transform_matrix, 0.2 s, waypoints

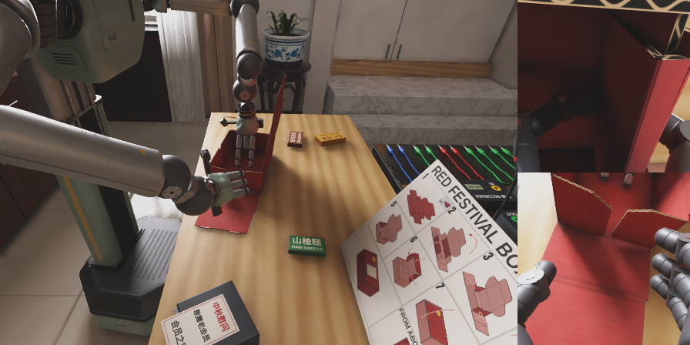R 448 -204 83, 3 83 -56, 94 18 31, 85, tips 0 -52 145, 23 51 147, 0 50 147, -23 51 147. L 465 118 11, 7 10 -99, 4 99 10, 5, tips 0 13 127, 23 -103 129, 0 -9 128, -23 -100 131. Base. Camera 619 -817 586, -10 81 -58, 99 15 3
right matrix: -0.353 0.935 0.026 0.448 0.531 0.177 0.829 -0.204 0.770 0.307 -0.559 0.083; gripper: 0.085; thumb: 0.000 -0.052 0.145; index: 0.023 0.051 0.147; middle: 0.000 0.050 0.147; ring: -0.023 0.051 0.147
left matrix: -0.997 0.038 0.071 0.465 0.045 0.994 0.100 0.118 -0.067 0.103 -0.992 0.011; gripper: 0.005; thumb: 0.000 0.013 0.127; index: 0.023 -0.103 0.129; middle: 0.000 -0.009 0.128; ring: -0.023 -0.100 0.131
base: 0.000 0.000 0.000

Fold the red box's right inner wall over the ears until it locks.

right matrix: -0.553 0.833 0.013 0.442 0.557 0.358 0.749 -0.223 0.619 0.422 -0.662 0.091; thumb: 0.000 -0.053 0.145
left matrix: -0.997 0.034 0.070 0.464 0.044 0.988 0.149 0.119 -0.064 0.152 -0.986 0.000; gripper: 0.000; thumb: 0.000 0.001 0.122; index: 0.023 -0.097 0.133; middle: 0.000 0.008 0.119; ring: -0.023 -0.093 0.137
